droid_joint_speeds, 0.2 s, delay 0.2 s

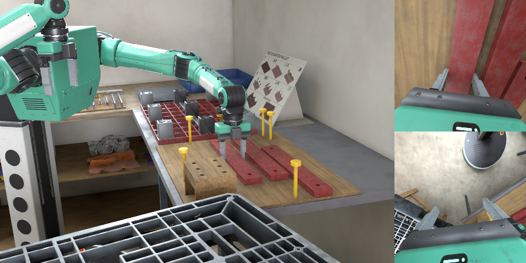R joints 123 84 -85 133 -60 115 -125, 327 -386 337, 0 0 -100, 0 100 0, 110. L joints 80 4 -91 56 83 -84 -7, 706 -21 25, -1 0 -100, 86 50 -1, 56. Torso joints 640. Base. Camera 1043 -1464 576, -29 91 -29, 96 29 -4

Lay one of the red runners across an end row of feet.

[0.00, 0.00, 0.00, 0.00, 0.00, 0.00, 0.00, 0.00, 0.19, 0.04, 0.14, 0.13, 0.07, -0.25, 0.06, 0.59, 0.000, 0.000, 0.000, 0.00]
